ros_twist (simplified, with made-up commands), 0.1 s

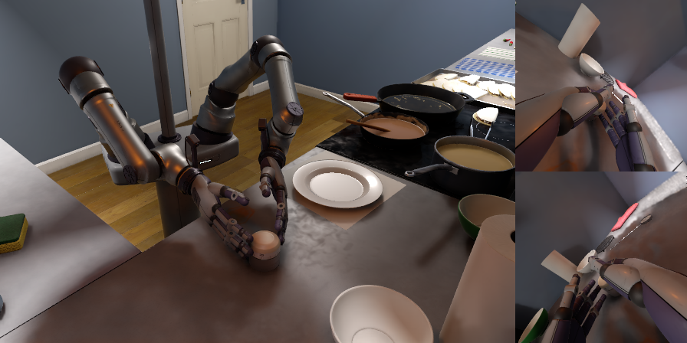R 729 -21 72, 47 86 -20, 85 -50 -16, 41, tips 75 97 95, 32 148 117, 5 159 123, -21 148 119. L 711 -47 71, 20 -94 -27, -95 -25 16, 41, tips 76 -96 95, 32 -148 117, 6 -159 123, -21 -149 118. Camera 1311 -328 564, -76 40 -52, 47 88 0

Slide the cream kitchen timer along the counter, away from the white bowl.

right_twist: {linear: {x: -0.097, y: -0.020, z: -0.002}, angular: {x: 0.00, y: 0.00, z: 0.00}}
right_gripper: {position: 0.026}
right_thumb: {thumb_x: 0.000, thumb_y: 0.000, thumb_z: 0.000}
right_index: {index_x: 0.000, index_y: 0.000, index_z: 0.000}
right_middle: {middle_x: 0.000, middle_y: 0.000, middle_z: 0.000}
right_ring: {ring_x: 0.000, ring_y: 0.000, ring_z: 0.000}
left_twist: {linear: {x: -0.096, y: -0.010, z: 0.002}, angular: {x: 0.00, y: 0.00, z: 0.00}}
left_gripper: {position: 0.026}
left_thumb: {thumb_x: 0.000, thumb_y: 0.000, thumb_z: 0.000}
left_index: {index_x: 0.000, index_y: 0.000, index_z: 0.000}
left_middle: {middle_x: 0.000, middle_y: 0.000, middle_z: 0.000}
left_ring: {ring_x: 0.000, ring_y: 0.000, ring_z: 0.000}
